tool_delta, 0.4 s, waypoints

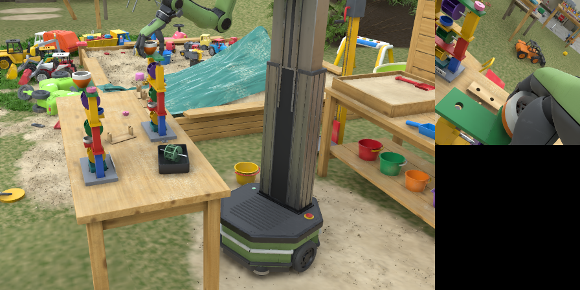R -255 435 1809, 3 100 1, -92 3 -39, 51, tips 15 13 124, 21 78 125, 4 78 125, -12 78 121. Base. Camera 776, 1 42 91, 100 -1 0

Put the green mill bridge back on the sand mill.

R501500507500501500485t501523496i499487498m500493498r500497500 B500500500
